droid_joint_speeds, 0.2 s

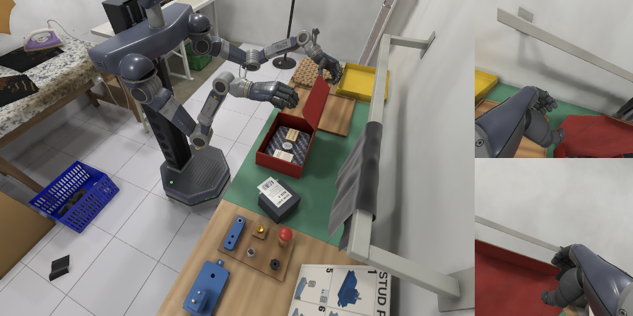R joints -13 44 -3 108 -13 -67 24, 618 -88 328, 75 20 -63, 66 -18 73, 58, tips 15 10 124, 21 83 125, 4 83 125, -12 84 122, -27 86 109. L joints 37 67 -33 59 72 -61 34, 718 250 250, 27 -82 -50, -95 -31 0, 44, tips 15 -17 124, 21 -76 126, 4 -76 125, -12 -77 122, -28 -79 109. Torso joints 466. Base. Camera 740 -731 817, -28 56 -78, 90 43 -2

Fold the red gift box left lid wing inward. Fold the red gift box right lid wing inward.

[0.38, 0.09, 0.45, 0.07, 0.96, -0.45, -0.15, 0.40, 0.000, 0.000, 0.000, 0.000, 0.000, 0.000, 0.000, 0.000, 0.000, 0.000, 0.000, 0.000, 0.000, 0.000, 0.000, 0.00, 0.00, 0.00, 0.01, 0.00, 0.00, 0.00, 0.55, 0.000, 0.000, 0.000, 0.000, 0.000, 0.000, 0.000, 0.000, 0.000, 0.000, 0.000, 0.000, 0.000, 0.000, 0.000, 0.000, 0.000, 0.000, 0.00]
